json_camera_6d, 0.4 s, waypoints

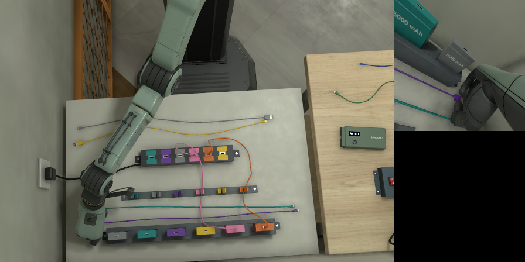R -319 296 1388, -18 17 97, -19 96 -20, 10, tips 22 36 129, 23 77 130, 8 52 89, -13 48 79. Base. Camera 2269, 0 -20 -98
{"arm": {"position": [-0.319, 0.296, 1.388], "rotation": [0.966, 0.218, 0.140, -0.188, 0.962, -0.200], "gripper": 0.010, "thumb": [0.022, 0.036, 0.129], "index": [0.023, 0.077, 0.130], "middle": [0.008, 0.052, 0.089], "ring": [-0.013, 0.048, 0.079]}, "base": [0.000, 0.000, 0.000]}

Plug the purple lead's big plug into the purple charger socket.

{"arm": {"position": [-0.319, 0.295, 1.392], "rotation": [0.966, 0.218, 0.140, -0.188, 0.962, -0.198], "gripper": 0.006, "thumb": [0.022, 0.040, 0.129], "index": [0.024, 0.072, 0.131], "middle": [0.008, 0.052, 0.090], "ring": [-0.013, 0.049, 0.079]}, "base": [0.000, 0.000, 0.000]}
